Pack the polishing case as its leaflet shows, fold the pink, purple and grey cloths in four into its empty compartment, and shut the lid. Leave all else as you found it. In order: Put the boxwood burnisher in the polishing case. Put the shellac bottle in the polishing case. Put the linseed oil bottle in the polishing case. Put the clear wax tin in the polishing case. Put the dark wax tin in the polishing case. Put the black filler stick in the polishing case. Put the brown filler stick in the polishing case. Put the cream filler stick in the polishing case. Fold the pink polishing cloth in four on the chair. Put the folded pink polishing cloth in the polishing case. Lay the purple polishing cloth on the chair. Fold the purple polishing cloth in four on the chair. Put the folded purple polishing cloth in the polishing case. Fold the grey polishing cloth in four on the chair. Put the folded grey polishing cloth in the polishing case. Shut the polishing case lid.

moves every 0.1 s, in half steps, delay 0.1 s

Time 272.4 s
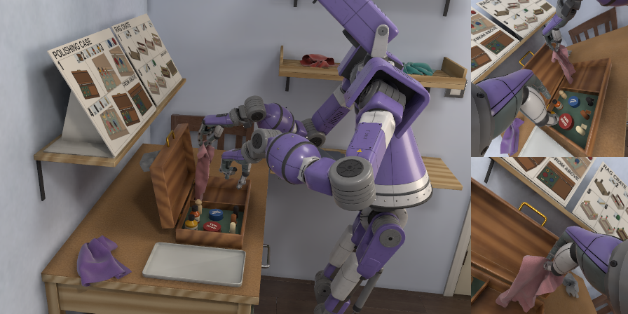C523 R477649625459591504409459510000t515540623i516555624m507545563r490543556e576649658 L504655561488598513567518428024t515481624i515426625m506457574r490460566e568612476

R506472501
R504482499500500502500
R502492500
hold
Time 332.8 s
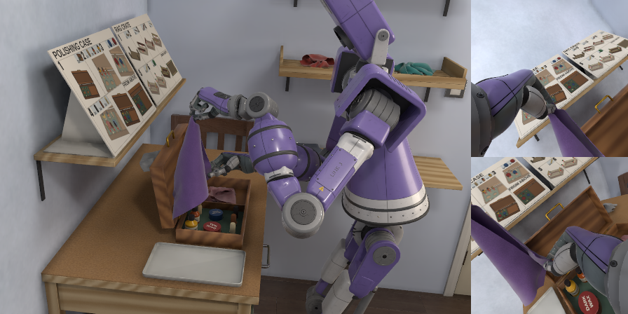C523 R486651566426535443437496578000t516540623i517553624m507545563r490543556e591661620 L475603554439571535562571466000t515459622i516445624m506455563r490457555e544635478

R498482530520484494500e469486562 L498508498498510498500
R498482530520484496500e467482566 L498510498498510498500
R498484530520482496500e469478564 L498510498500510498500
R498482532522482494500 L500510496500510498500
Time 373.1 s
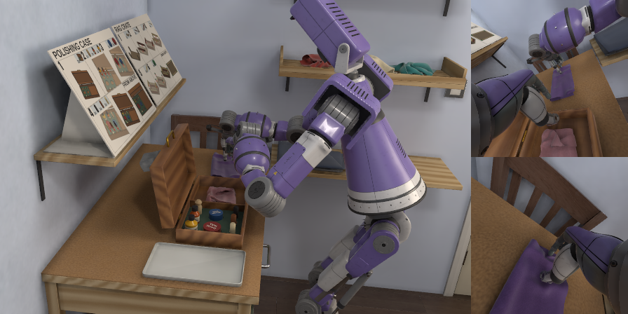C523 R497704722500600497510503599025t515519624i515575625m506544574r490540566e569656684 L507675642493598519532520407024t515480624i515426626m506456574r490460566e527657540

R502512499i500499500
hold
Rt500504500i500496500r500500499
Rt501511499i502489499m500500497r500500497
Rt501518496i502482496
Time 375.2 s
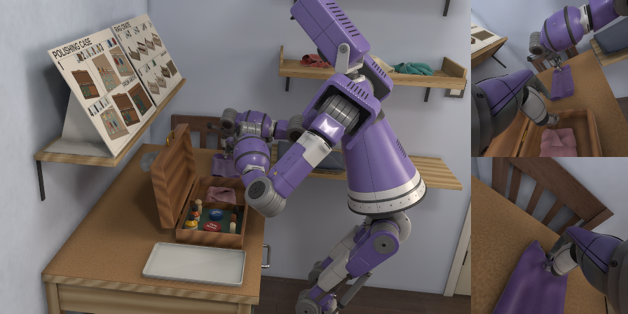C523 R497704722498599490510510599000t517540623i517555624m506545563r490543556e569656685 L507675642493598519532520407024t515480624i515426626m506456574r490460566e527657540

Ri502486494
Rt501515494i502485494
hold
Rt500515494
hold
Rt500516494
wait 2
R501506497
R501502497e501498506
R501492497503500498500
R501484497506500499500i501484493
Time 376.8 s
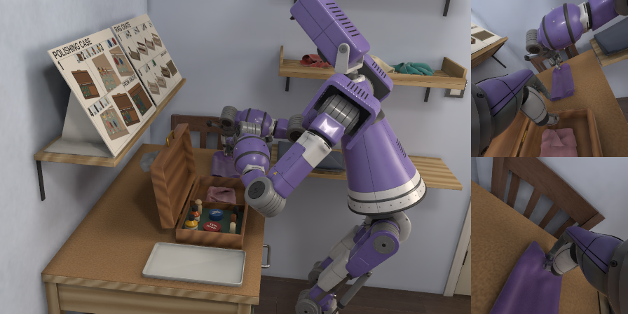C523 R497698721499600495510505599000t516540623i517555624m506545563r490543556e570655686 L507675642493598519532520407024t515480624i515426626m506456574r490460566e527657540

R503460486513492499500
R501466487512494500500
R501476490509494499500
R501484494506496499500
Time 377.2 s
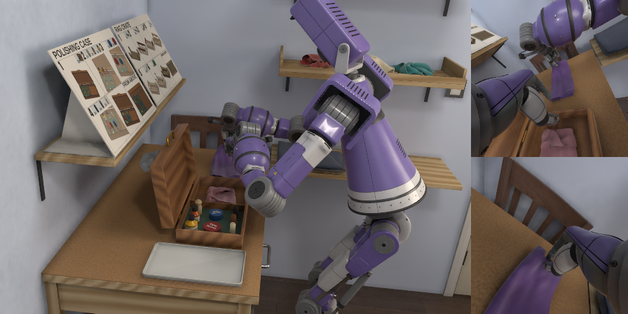C523 R497690719500600505505495600000t516540623i517555624m506545563r490543556e571656686 L507675642493598519532520407024t515480624i515426626m506456574r490460566e527657540

hold
R500498500
hold
hold
R498506501
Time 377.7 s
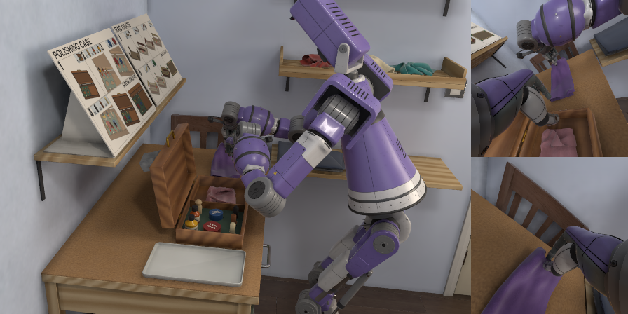C523 R497689719500600507503493600000t516540623i517555624m506545563r490543556e571656686 L507675642493598519532520407024t515480624i515426626m506456574r490460566e527657540

R499514503498500501500
R499526506496500500500
R497536511493500500500
R497540511491500501500
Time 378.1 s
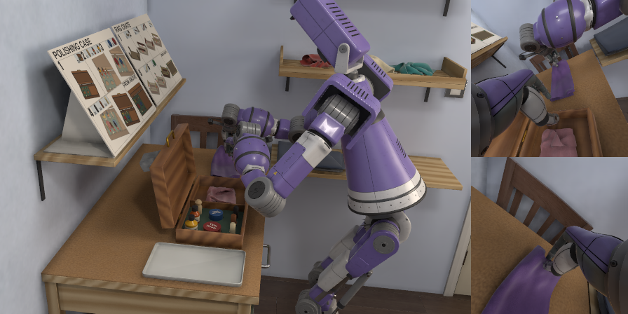C523 R497694720500600504503496600000t516540623i517555624m506545563r490543556e571657686 L507675642493598519532520407024t515480624i515426626m506456574r490460566e527657540

R496540509493498500500
R498536504496496500500
R498526501496494500500
R500516500
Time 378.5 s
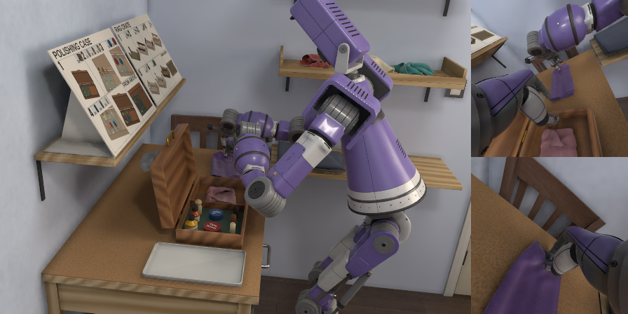C523 R496702721500600499501501600000t517540623i517555624m506545563r490543556e572657685 L507675642493598519532520407024t515480624i515426626m506456574r490460566e527657540

R500508500
R500506500t500511496i501489496m500500502r500499502
Rt499500499i499499499m500499507r500499505
R499502498t499492501i499507501m500499506r500500507
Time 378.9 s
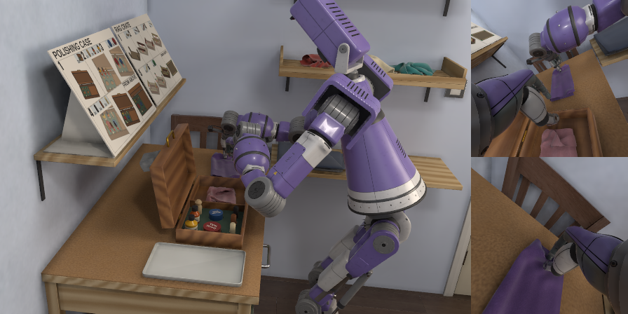C523 R496703721500600499500501600000t516539623i516555624m506544566r490542559e572657685 L507675642493598519532520407024t515480624i515426626m506456574r490460566e527657540

Rt499491501i499509501m500499508r500499506
Rt499491501r500499505
hold
Rt500496500i499504500
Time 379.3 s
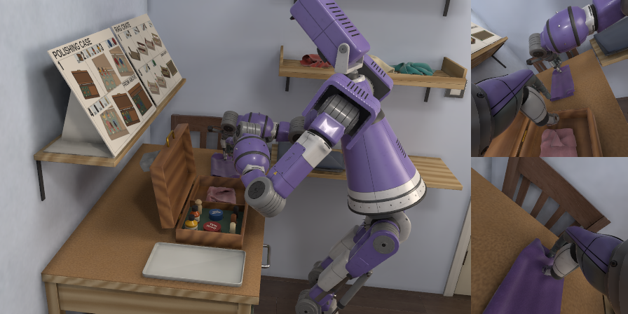C523 R496703721500600499500501600008t515530624i516563625m506543574r490541566e572657685 L507675642493598519532520407024t515480624i515426626m506456574r490460566e527657540

hold
hold
Rt500497500i500503500
R502500499t500497500i500503500
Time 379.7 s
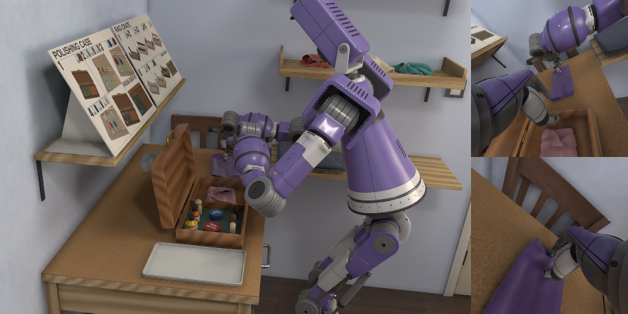C523 R496703721500600499500501600013t515527624i515567625m506543574r490541566e572657685 L507675642493598519532520407024t515480624i515426626m506456574r490460566e527657540

hold
hold
Rt500496500i500503500
R499500498i500503500
Ri500503500
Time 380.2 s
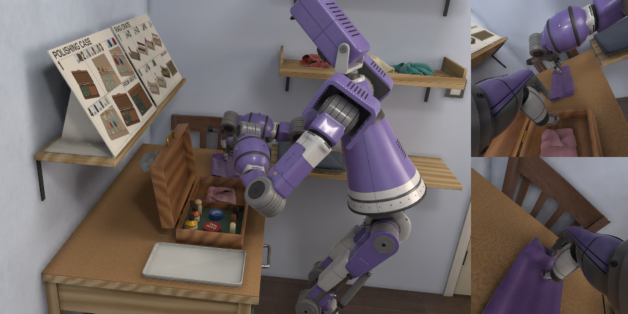C523 R496703721500600499500501600018t515523624i515570625m506543574r490541566e572657685 L507675642493598519532520407024t515480624i515426626m506456574r490460566e527657540

hold
Rt501497500i500503500
Ri500503500
hold
hold
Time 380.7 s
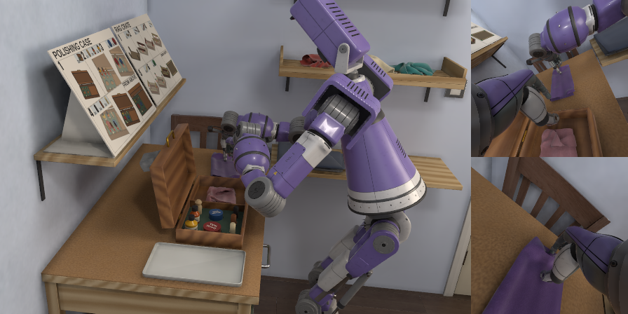C523 R496703720500600499500501600025t515519624i515575625m506543574r490541566e572657685 L507675642493598519532520407024t515480624i515426626m506456574r490460566e527657540

Rt500497500i500503500
Rt500496500i500503500
hold
hold
Rt500498500i500502500
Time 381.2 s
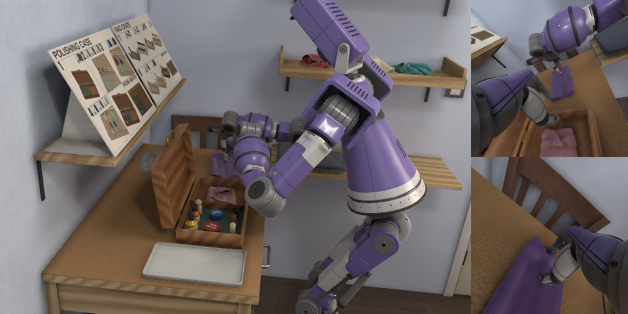C523 R496703720500600499500501600031t515515624i515579625m506543574r490541566e572657685 L507675642493598519532520407024t515480624i515426626m506456574r490460566e527657540

hold
R499500498i500501500
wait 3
R501504497503498501500
R500510496
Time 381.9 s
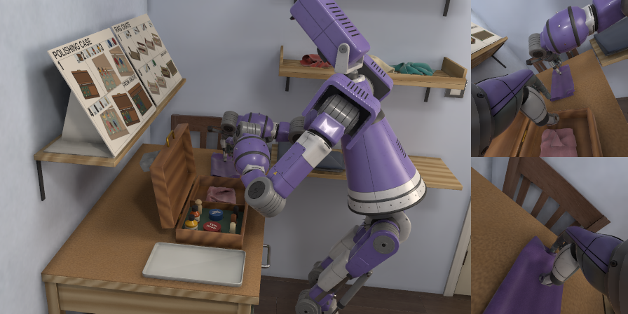C523 R496703720500600499500501600032t515514624i515579625m506543574r490541566e572658685 L507675642493598519532520407024t515480624i515426626m506456574r490460566e527657540

R501512497503500501500
R500510500
R502510499t500500501
Rt500502501i500498500
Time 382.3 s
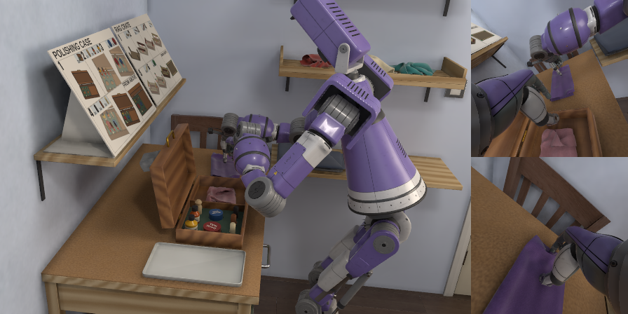C523 R496704720499600501500499600032t515514624i515579625m506543574r490541566e572658684 L507675642493598519532520407024t515480624i515426626m506456574r490460566e527657540

Rt501507500i501493500r500500499
Rt501515498i501485498m500500497r500500497
Rt502522496i502479496
Rt502521496i502482496m500500497r500500497
Rt501514498i500493499m500500497r500500497
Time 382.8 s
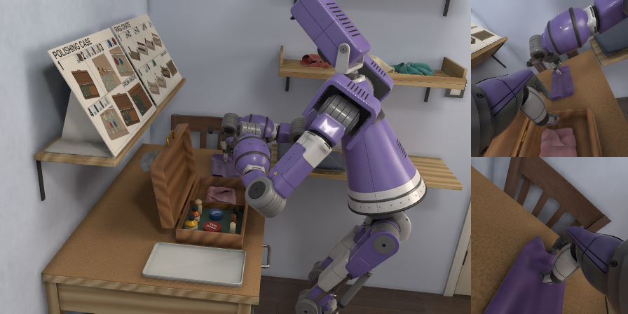C523 R496704719499600500500500600011t515526623i517562623m506543571r490541563e572658684 L507675642493598519532520407024t515480624i515426626m506456574r490460566e527657540

Rt500504500i499501501m500500497
Rt500500501i499504502r500500498
Rt500497501i500506502m500500501r500500501
Rt499492502i499510502m500500502r500500503
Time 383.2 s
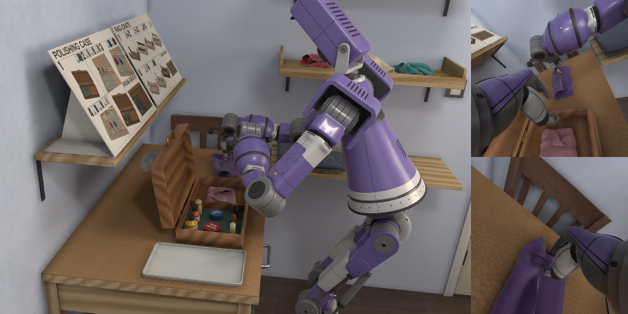C523 R496704719499600500500500600004t516532622i516561623m507543568r490541560e572658684 L507675642493598519532520407024t515480624i515426626m506456574r490460566e527657540

R501508502t499488502i499512502m500501504r500499505
Rt499488502i498512502m500501504r500499504
Rt499487502i499511501m500500502
Rt500488502i499510501m500500502
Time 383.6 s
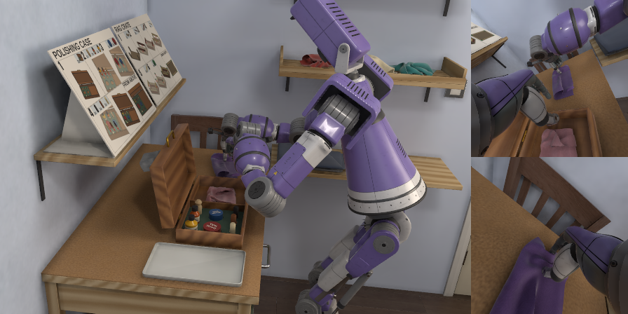C523 R496704720499600501500499600015t515527623i515569625m507544572r490540565e572658684 L507675642493598519532520407024t515480624i515426626m506456574r490460566e527657540

Rt500488502i499508501
Rt500490502i500504501
Rt500496501i500501500
Rt500507499i501492499m500500499r500501499
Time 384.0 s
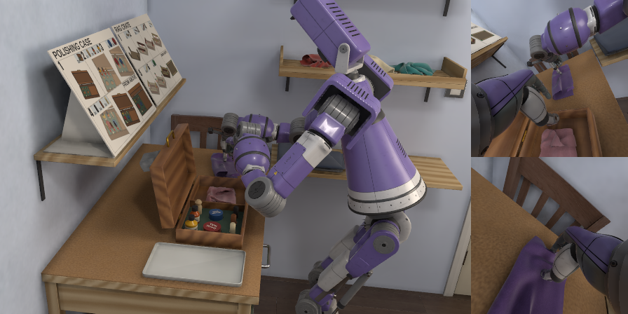C523 R496704720499600501500499600021t515524624i515576626m507544574r490540566e572658684 L507675642493598519532520407024t515480624i515426626m506456574r490460566e527657540

Rt501514497i502485497m500500497r500500497
Rt501518495i502481495
Rt502518495i502484496m500500497r500500497
Rt502514496m500500497r500500497
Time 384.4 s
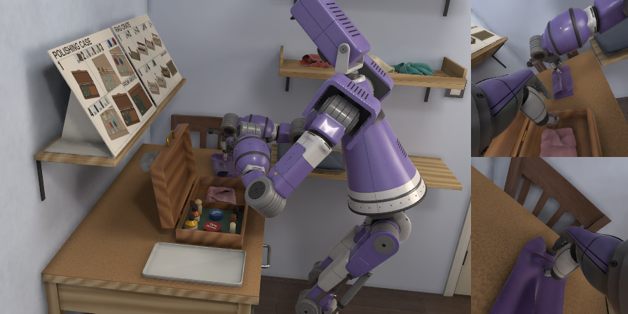C523 R496705719499600500500500600000t516537621i517557621m507544571r490540563e572658684 L507675642493598519532520407024t515480624i515426626m506456574r490460566e527657540

Rt501509498m500500497r500500497
Rt501509498i500494499m500500497r500500497
Rm500500497r500501497
Rt501509497i501493498m500500497
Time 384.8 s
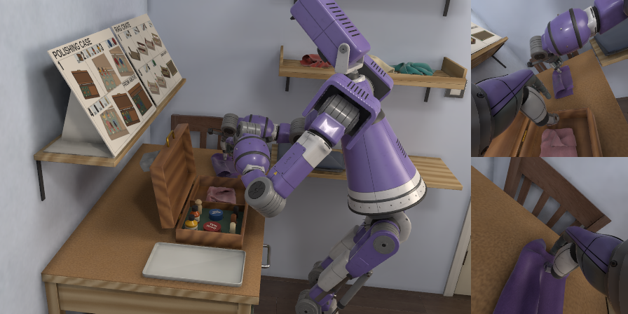C523 R496704719499600500500500600000t516539621i516557623m507544567r490540559e572658684 L507675642493598519532520407024t515480624i515426626m506456574r490460566e527657540

Rt501508498i501494498m500500497r500501498
Rt501509498r500501499
Rt501511497i501491497m500501498r500501499
Rt501512496i501490497r500501499
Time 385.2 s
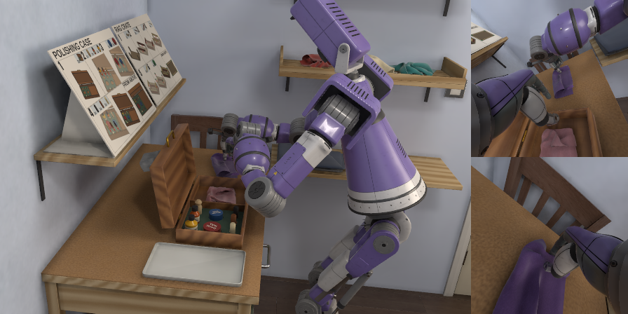C523 R496704719499600501500499600000t515540622i516557623m507545563r490542556e572658684 L507675642493598519532520407024t515480624i515426626m506456574r490460566e527657540

Rt502513495i502489496r500501499
Ri502488496
hold
R501508502502500499500
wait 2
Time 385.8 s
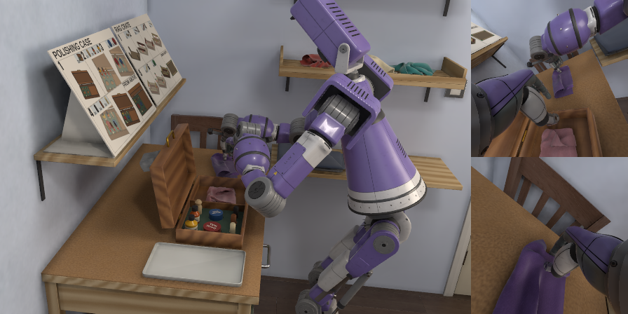C523 R496704719499600501500499600000t515540622i516557623m507545563r490543556e572658684 L507675642493598519532520407024t515480624i515426626m506456574r490460566e527657540

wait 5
R504506502
R503502501
R503494501499500498500
R500484500t502514495
R500478500e499494510
R501476497e500494512
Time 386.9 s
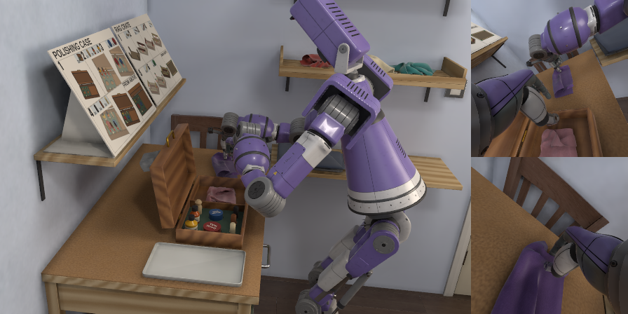C523 R496702719500600501500499600000t515540622i516557623m507545563r490543556e572658685 L507675642493598519532520407024t515480624i515426626m506456574r490460566e527657540

R501472494t502514495i502487495
R501468490503498501500
R501466487504496500500
R502464485506496499500
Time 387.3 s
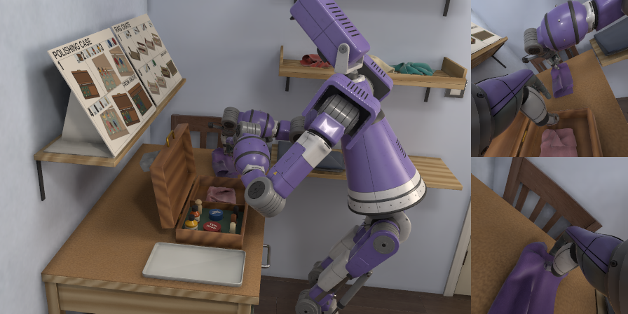C523 R496695718500600502498498600000t515541622i516557623m507545563r490543556e572657686 L507675642493598519532520407024t515480624i515426626m506456574r490460566e527657540

R501464483507496500500t502514494
R501464483507494500500
R502468485506494499500
R500468486506496501500
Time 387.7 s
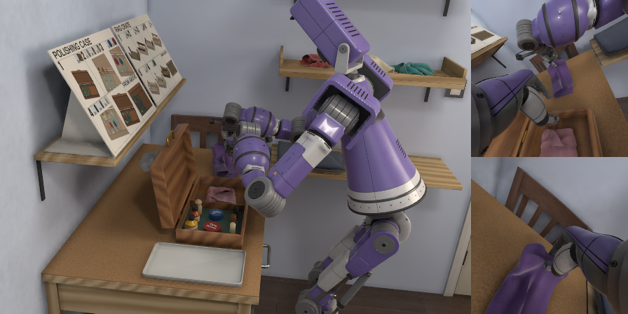C523 R497687714500600508495492600000t515541622i516557624m507545563r490543556e573657686 L507675642493598519532520407024t515480624i515426626m506456574r490460566e527657540

R500476488504498500500
R500486493502498499500
R501494497
R500498500500500500500
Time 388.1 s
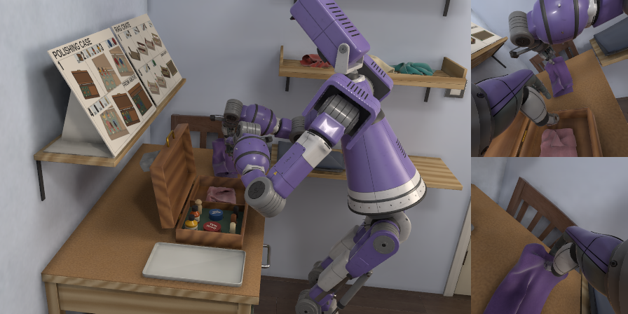C523 R497683712499599510493490599000t515541622i516557624m507545563r490543556e572657686 L507675642493598519532520407024t515480624i515426626m506456574r490460566e527657540

R500500500
hold
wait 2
R501506506500498500500 Li500499500
R501512513500496500500 Lt500501500
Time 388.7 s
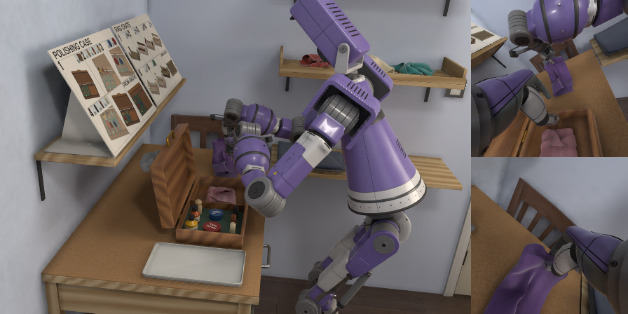C523 R497683712499599510493490599000t515541622i516557624m507545563r490543556e573657686 L507675642493598519532520407024t515480624i515426626m506456574r490460566e527657540

R502522522500494500500
R503532531500490500500 L500500500500498500500
R503536536498488501500
R503534536498488501500 Lt500501500i500499500
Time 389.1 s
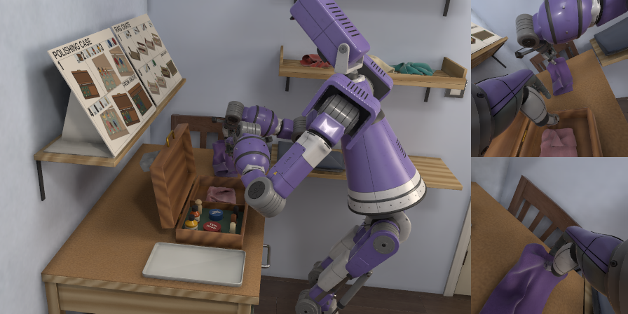C523 R497688718499599510487490599000t515541622i516557624m507545563r490543556e576658689 L507675642493598519533520408025t515481624i515425626m506456574r490460566e528657540

R503530531498488501500 L500500500500498500500
R503522524498490501500
R502512518500492500500
R502508511 L501500502500498500500t500501500
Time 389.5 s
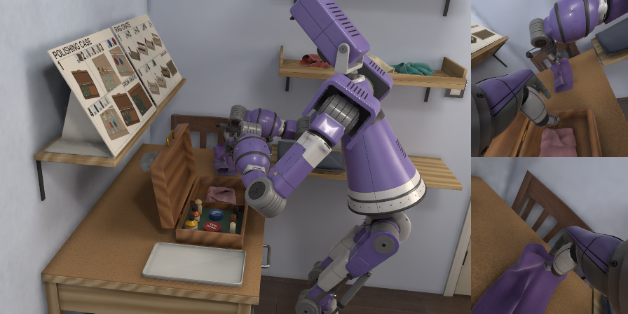C523 R498694724498600509479491597000t516541622i516557624m507545563r490543556e580659692 L507675642493598519533520408026t515482624i515425626m506456574r490460566e528658540

R501506506500496500500t501509497i502491497m500500502r500499502
R500504504500496500500t500498500i500499500m500499504r500498506 Li500499500
R500502504500496500500t500489502i499506502m499499509r500498508 L500500500500498500500
R500502504500496500500t499489502m499499506r500500507 L500502500t500501500
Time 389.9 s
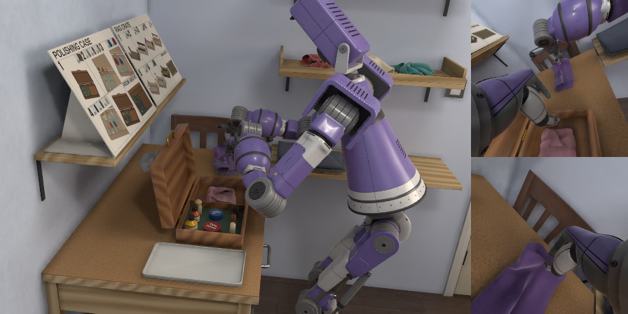C523 R498695725498600509476491597000t516539623i516558624m507544566r490541560e581659692 L507675642493598519534520408027t515482624i515424626m506456574r490460566e528658541

R500500504500496500500t500487501i499510501r500500505 L501502502
R500500504t500496500i500503500m500500502 L500502504500498500500
R499498503500496500500t500494500i500506500m500500502r500499501
R501498502t500499500i500502500m500500502 L500502504t500501500i500499500
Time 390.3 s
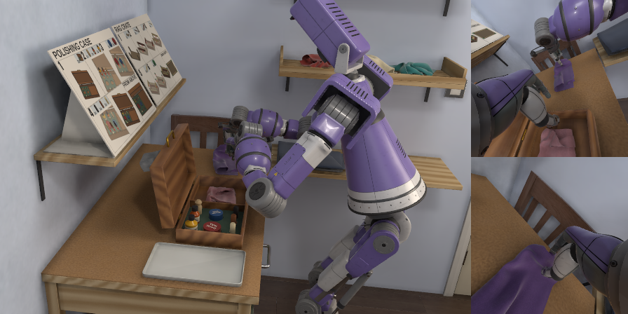C523 R498695726498600509473491596012t515527624i516566625m506543572r490541566e582659693 L507676643492598519536520409028t515483624i515424626m506456574r490460566e528658541

R501496502500496500500t500493500i500507500m500500502 L500502504500498500500
R500494504500496500500t500498500i500502500m500500502e506496513 L500502507500496500500
R500492504500496500500t500493500i500507500e506494513 L499502510500490500500
R502492503499494503500t500494500 L500502514499482498500
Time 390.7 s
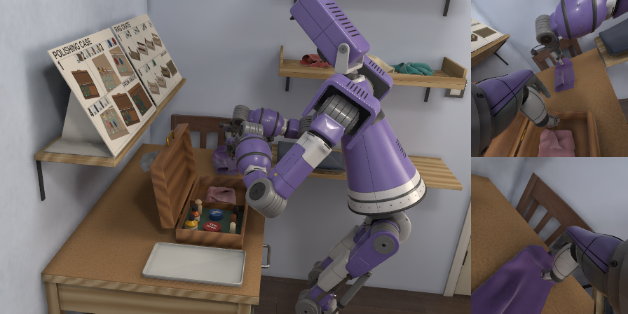C523 R498694727498600509470491595020t515522624i516571625m506543574r490540566e583658695 L507676644492598518538520410029t515484624i515423626m506456574r490460566e529660544

R502490503499486506500i499505500 L500504519498480497500
R505488504498478508500 L501508521498480497500
R506484506495474510500 L500506523497478499500
R505482504495474510500 L501506525497478499500
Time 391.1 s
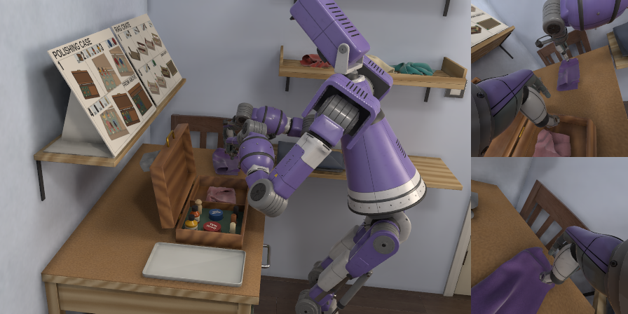C523 R499692728492599507459491591028t515517624i515577626m506543574r490540566e589658699 L507677648492598516552518416029t515484624i515423626m506456574r490460566e531664552

R505478504496474512500 L500508526497478499500
R505476504496472512500 L500508526497478499500
R506476506496472509500 L501506528499478498500
R506476506496474509500 L501506528499478498500
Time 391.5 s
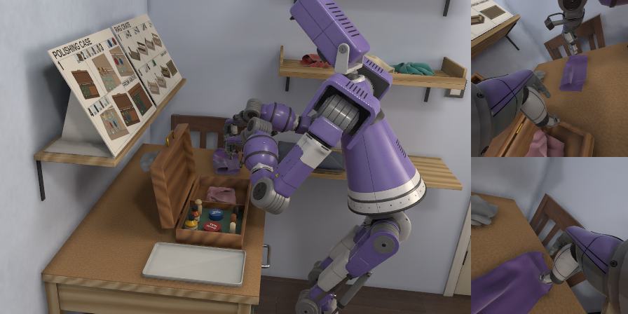C523 R500687728483599501442489581028t515517624i515577625m506543574r490540566e597657704 L507679653490599512565516426029t515484624i515423626m506456574r490460566e534667562

R506476506496474512500 L500508526496478498500e507502545
R505476504496474512500 L500508526496480498500e506500543
R505476504495474510500 L498508527497480499500e509502544
R506478501495474510500 L500508526497478499500e511502545
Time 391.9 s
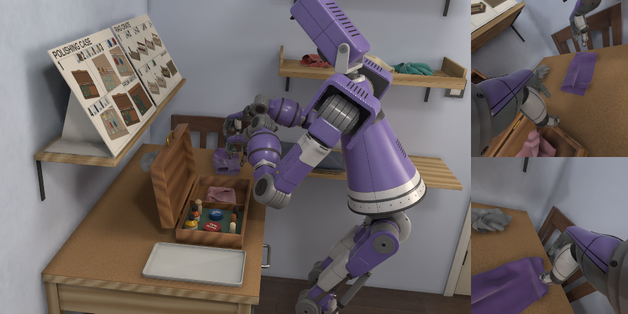C523 R501682729476597495428486568028t515517624i515577625m506543574r490540566e605654709 L507681659490599509577513437029t515484624i515423626m506456574r490460566e536667572

R506478501491476513500 L500508526499478498500
R504482500486480511500 L499508524499478498500
R504484500480486510500 L498512523497478499500
R504486502476490510500 L498514523496478498500
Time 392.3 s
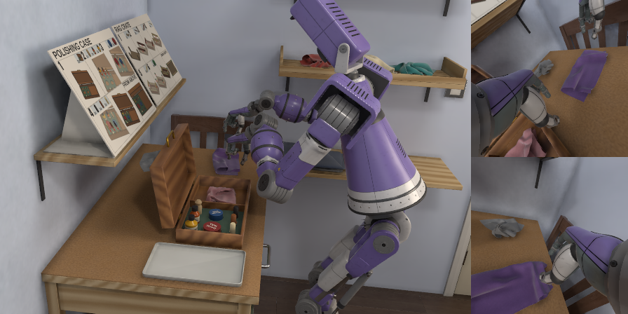C523 R501677729470594483419484557028t515517624i515577625m506543574r490540566e610650712 L507682664490599506586511451029t515484624i515423626m506456574r490460566e539667581

R503488501474490511500 L499518522498480497500
R504488500474490511500 L500520519501480497500e501492528
R503488498476490510500 L499524517500480496500e489486524
R503490498476490510500 L496526517500478496500e486484523
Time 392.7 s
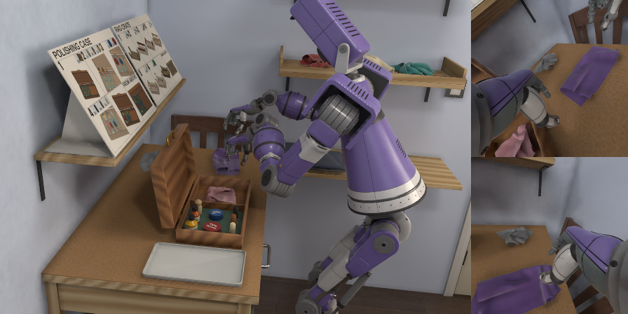C523 R502674728464586463416487553028t515517624i515577625m506543574r490540566e611649713 L507687669492600503593508465029t515484624i515423626m506456574r490460566e540665588

R503490498474490511500 L498528515500478496500e489484524
R504490495474490511500 L498528515498478497500e489484524
R502488496476490510500 L498526515498480497500e490482525
R502490496476490510500 L497526514500480496500e492482524
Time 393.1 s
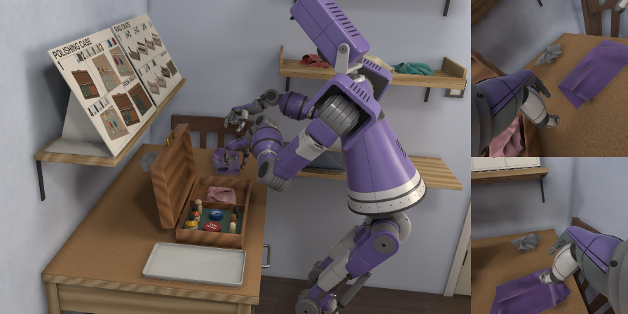C523 R503671726461574446413490549028t515517624i515577625m506543574r490540566e611650713 L507693672495600501598505481029t515484624i515423626m506456574r490460566e538662593

R503488498474492511500 L497526514500480496500e493480526
R502492496478492509500 L499524513500482496500e494482525
R503494498483492506500 L499518510501486497500e494484520
R501496497489496505500 L499510506500490500500e496490512
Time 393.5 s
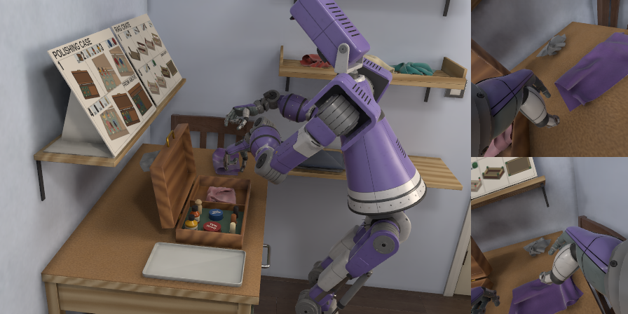C523 R503668725459560431411491545028t515517624i515577625m506543574r490540566e608651711 L506698675498600500600502495029t515484624i515423626m506456574r490460566e536658599

L499504503500496500500e497494507
R500500500
L500500500
hold
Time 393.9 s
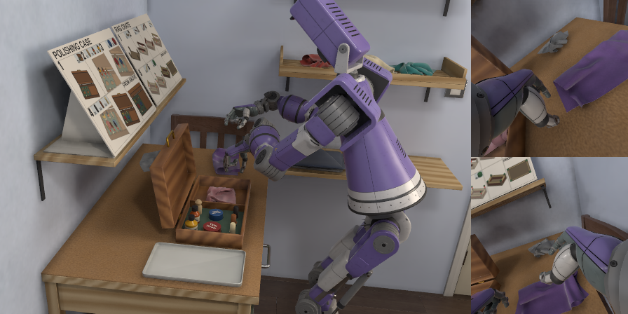C523 R503668725459557429411491544028t515517624i515577625m506543574r490540566e608652711 L506699675498600500600502498029t515484624i515423626m506456574r490460566e536657599

hold
L500502504
L499504510e494492509
L499506517e491486513
L498510520500502500500e496484517
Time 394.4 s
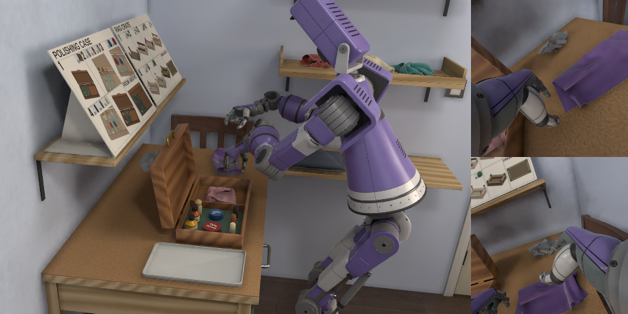C523 R503668725459557429411491544028t515517624i515577625m506543574r490540566e608652711 L506700677498600500600502498029t515484624i515423626m506456574r490460566e535655601

L500512523e500484519
L500512523e500484519
L502512518500502500500e499486517
L500508512e497488511
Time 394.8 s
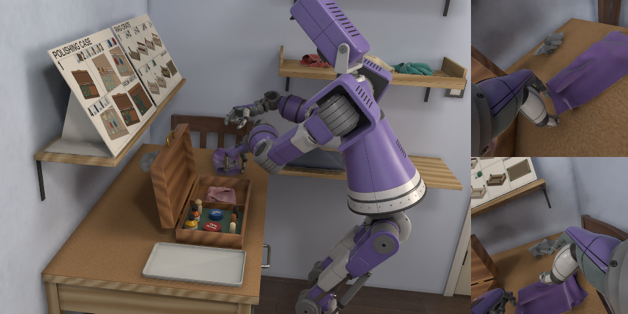C523 R503668725459557429411491544028t515517624i515577625m506543574r490540566e608652711 L506702682498600500600502497029t515484624i515423626m506456574r490460566e535652606

L500508507e497490507
L499504506e496492505
Le497496502
hold
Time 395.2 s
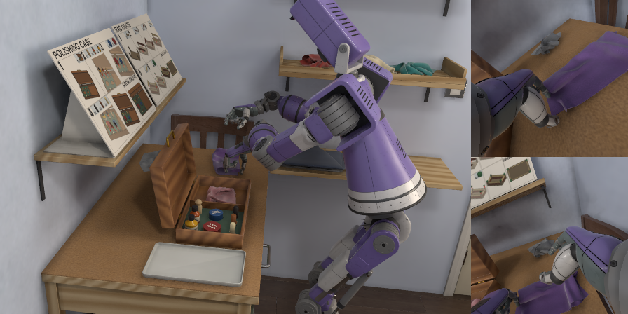C523 R503668725459557429411491544028t515517624i515577625m506543574r490540566e608652711 L506704683498600500600502496029t515484624i515423626m506456574r490460566e535650607

hold
L500506500
L500512500e497496502
hold
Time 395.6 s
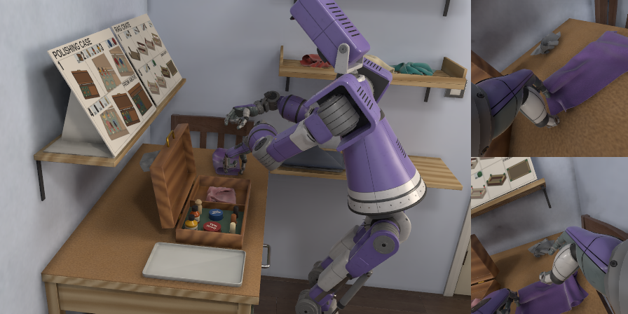C523 R503668725459557429411491544028t515517624i515577625m506543574r490540566e608652711 L506704684498600500600502496029t514483624i515423626m506456574r490460566e534650607

Lt501500500i500501499
Lt501494500i500506499m500500499r500500499
Lt502488498i501512498m500500497r500500497e496496500
Lt502482497i502516497
